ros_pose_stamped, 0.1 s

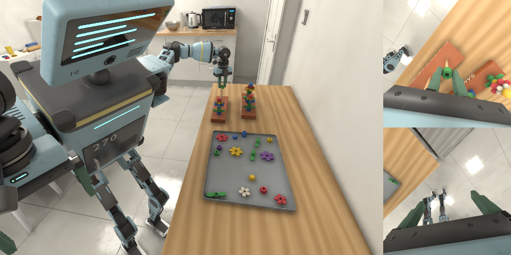R 420 -269 1145, 0 0 -100, 0 -100 0, 110. L 91 771 911, 1 0 -100, 54 84 0, 26. Base. Camera 712 -247 1429, -54 61 -58, 77 64 -5
right_pose: {position: {x: 0.4198, y: -0.2691, z: 1.1452}, orientation: {x: -1.000, y: 0.000, z: 0.000, w: 0.000}}
right_gripper: {position: 0.1100}
left_pose: {position: {x: 0.0913, y: 0.7710, z: 0.9112}, orientation: {x: 0.279, y: 0.960, z: 0.001, w: 0.003}}
left_gripper: {position: 0.0258}
base: {forward: 0.0000, left: 0.0000, turn_left: 0.000}

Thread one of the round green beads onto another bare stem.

right_pose: {position: {x: 0.4198, y: -0.2692, z: 1.1451}, orientation: {x: -1.000, y: 0.000, z: 0.000, w: 0.000}}
left_pose: {position: {x: 0.0913, y: 0.7710, z: 0.8732}, orientation: {x: 0.279, y: 0.960, z: 0.001, w: 0.003}}
left_gripper: {position: 0.0244}
